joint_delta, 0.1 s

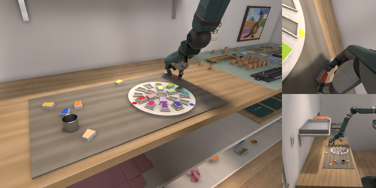R joints 14 81 79 -25 -38, 677 -167 26, 13 -42 -90, 96 26 2, 20, tips 15 22 124, 15 72 126, 7 43 74. Torso joints 859. Base. Camera 134 352 318, 74 -46 -48, -51 -86 4

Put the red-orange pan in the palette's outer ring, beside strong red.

R500504496499500493t500504500i500493499m500500499 B500500500
